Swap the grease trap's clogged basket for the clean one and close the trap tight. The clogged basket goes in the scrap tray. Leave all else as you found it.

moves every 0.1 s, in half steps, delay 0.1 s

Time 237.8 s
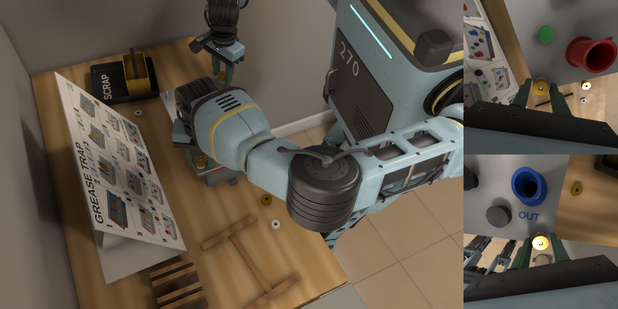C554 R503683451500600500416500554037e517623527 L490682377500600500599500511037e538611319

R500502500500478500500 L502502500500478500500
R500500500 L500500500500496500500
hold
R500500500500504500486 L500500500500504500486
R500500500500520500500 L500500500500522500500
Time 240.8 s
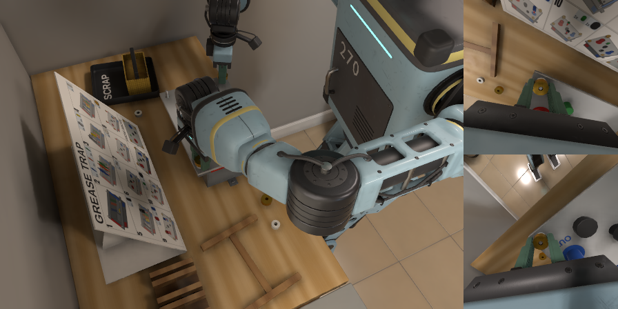C554 R503684451500600500495500400027e518629527 L490683377500600500441500581027e538614318

hold
hold
R500500500500504500513 L500500500500504500513
hold
hold
hold
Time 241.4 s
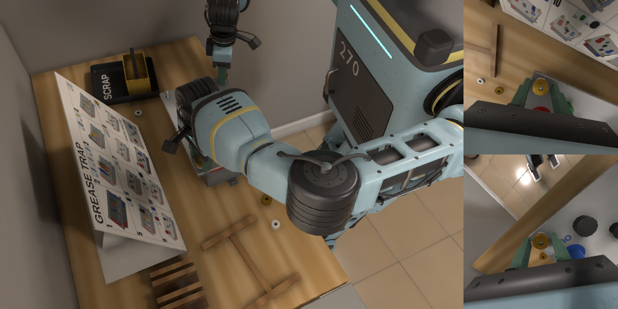C554 R503684451500600500493500400040e518629527 L490683377500600500442500582040e538614318

R500490500 L500492500
R500474500 L500474500
R488456498500506500500 L509464495500504500500
R467440495500516500500 L528466484500508500500
R436440487500526500500 L550480469500514500500
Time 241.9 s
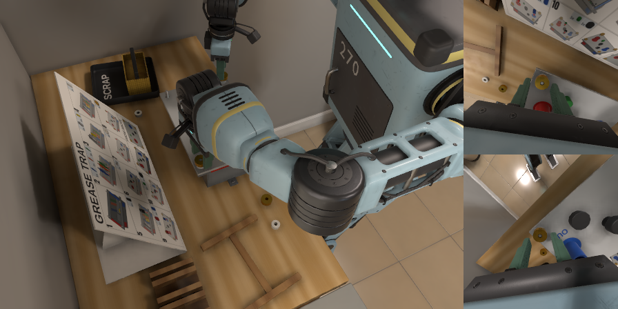C554 R500675451500600500488500401040e517626526 L493677375500600500445500583040e539611315

R400456482500532500500e466478460 L574500455500516500500
R380480479500534500500 L588516449500518498500
R371498476500538500500 L590526449500520498500e551502430
R372516478500540500500 L588532451500522500500
R372534480500542502500 L588540451500524500500
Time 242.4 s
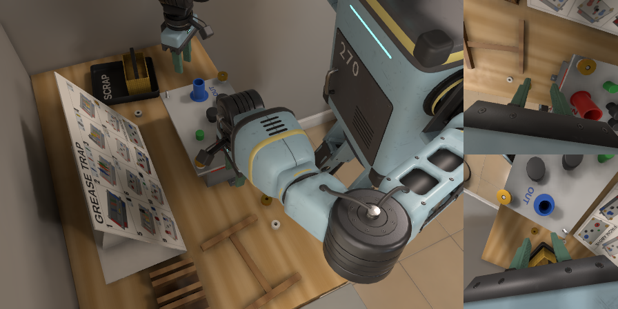C554 R469670445501600500456500410040e507624511 L515681363499600500461500592040e552611297

R382556481500542502500 L584548454500524498500
R392572481500544502500 L575550457500522498500
R409586485500544502500 L563552463500522500500
R432594490502542502500 L552552470500522500500
R457588494502540502500e494530446 L538548480500522500500
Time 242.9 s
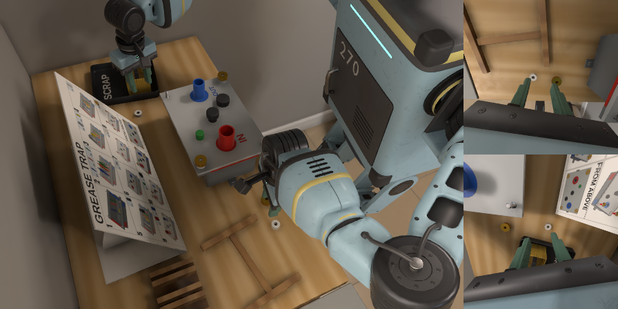C554 R443689440501600500424501435040e501631490 L534694352499600500481500598040e565618285

R475578495501536504500e499526464 L524544486500520498500
R486564498501532504500 L515538492500516498500
R494548501500528502500 L506528497500514500500
R500530500500520500500 L502520500500512500500
R500512500
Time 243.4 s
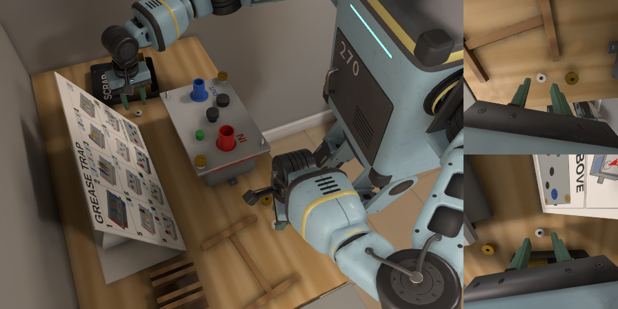C554 R439704440501600500409501458040e502637483 L537704350500600500496500600040e567622284

hold
R500500500
hold
R502508502 L500508500
R502520502 L498520502
R502534502 L498532502e491512507
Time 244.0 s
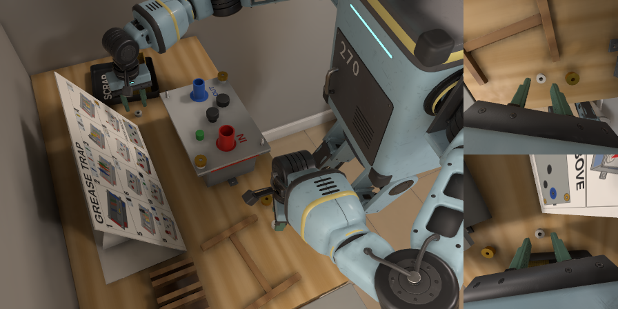C554 R439705440500600500409500458040e502638483 L537705350500600500497500600040e566624285

R502542502 L498540500
R502534502 L500534500
R500516500 L500518500
L500504500
hold
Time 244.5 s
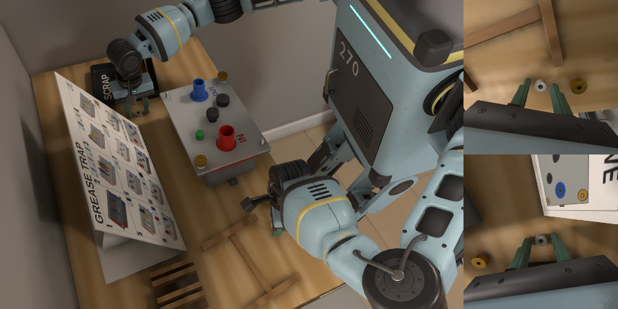C554 R440713440500600500409500458040e503641481 L537712350500600500497500600040e565626286

hold
R500500500500502500477 L500500500500500500477
hold
hold
hold
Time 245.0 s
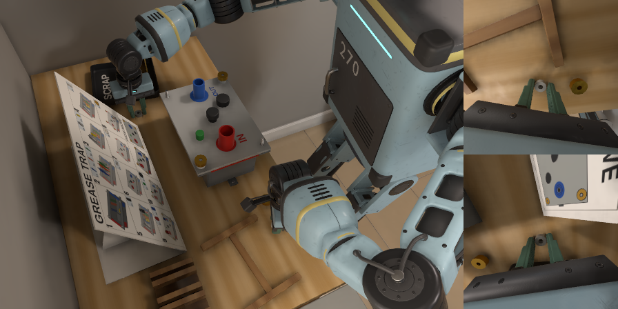C554 R440713440500600500409500459021e503641481 L537712350500600500497500600021e565626286

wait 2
R500494500 L500494500500500500497
R500482500 L500482500
R502462500500488500500 L498464512500486500500
R506438499500466500500 L493444535500462500500
R514416496500448500500 L487426563500442500500
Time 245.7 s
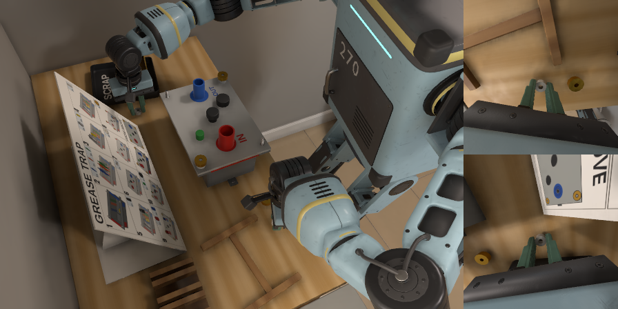C554 R440707440500600500412500453021e502638485 L537707352500600500489500599020e563624287

R527402494500436500500e494452543 L484416583500428500500e440476549
R543400488500426500500e497450547 L481414596500416500500e430474565
R555406486500420498500 L482416598500410500500e430474573
R562418483500416498500 L481420594500406500500e436474576
R560434483500416498500 L484428585500404500500e446472574
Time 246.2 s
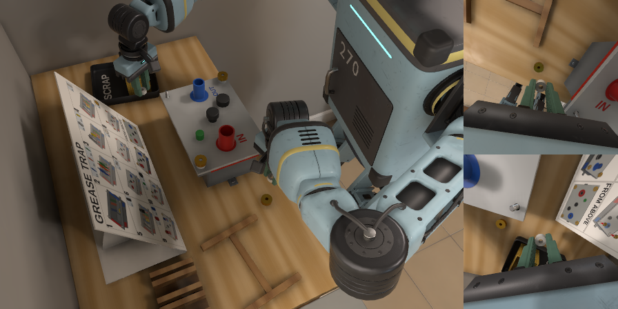C554 R450682437499600500459500409021e502626496 L532684376499600500425500567020e546617303

R554448484500418498500 L486440575500406500500e459474566
R549462487500422498500 L488452560500412500500e467478555
R539472488500430500500 L490462546500422500500e478482544
R529484492500440500500 L493474533502432500500e486488530
R517488493500458500500 L495482519500450500500
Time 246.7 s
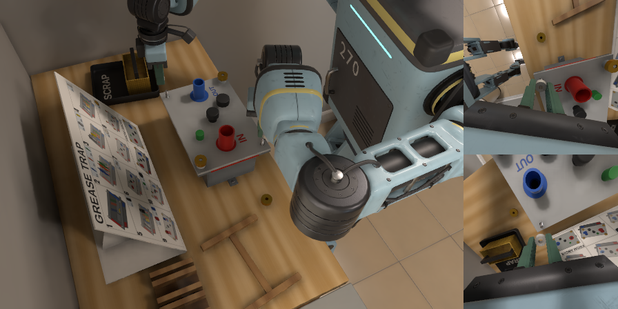C554 R463671434500600500529500404021e503622501 L529670393500600499400500493020e538611317

hold
R502500500500496498500
L498500500502500500500
hold
hold
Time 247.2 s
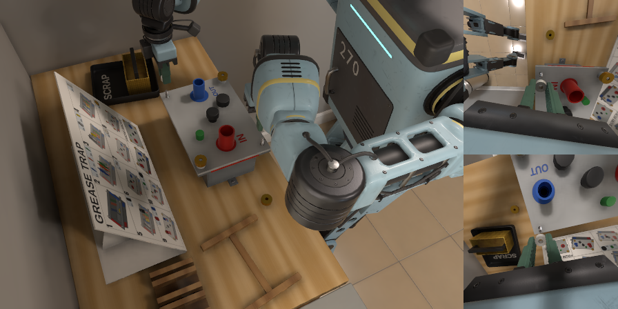C554 R465670434500600500541500409021e503622501 L528669394500600500403500477020e538611318

hold
hold
R500512500 L500514500
R498526500 L500528500
R498538500 L500538500
R498542500500500502500 L498542500
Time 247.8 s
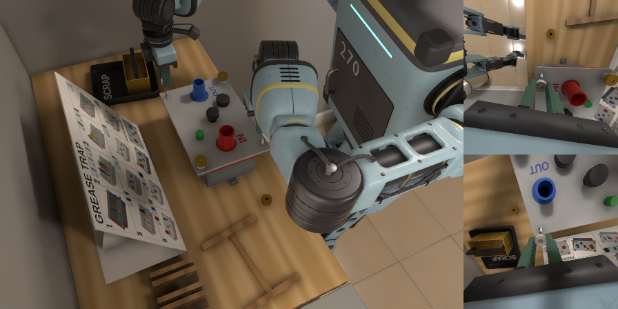C554 R465674434501600500541500409021e503624501 L528674394500600500403500477020e538614318

R500546500 L500548500
R500548500 L500548502
R500540500 L500540500
R500528500 L500528500
R500514500 L500514500
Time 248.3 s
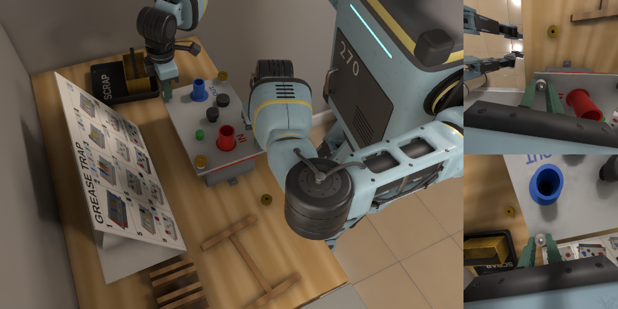C554 R464685434500600500541500409021e504629501 L528685394500600500403500477020e538621319

hold
hold
hold
R500500500500500500525 L500502500500500500526
hold
hold
